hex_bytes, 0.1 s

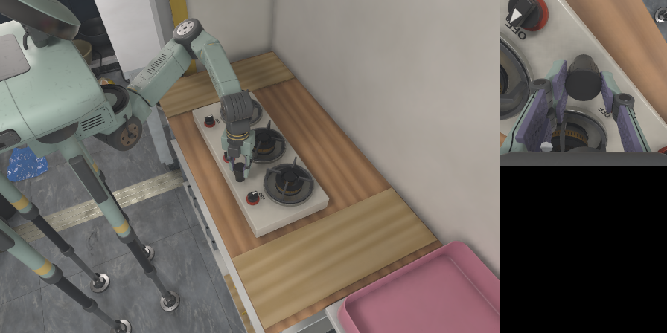R -39 839 651, 0 100 0, -96 0 29, 36. Base. Camera 1763, -1 79 61, 100 1 0

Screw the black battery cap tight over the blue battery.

80080081C800800800FFF800800800
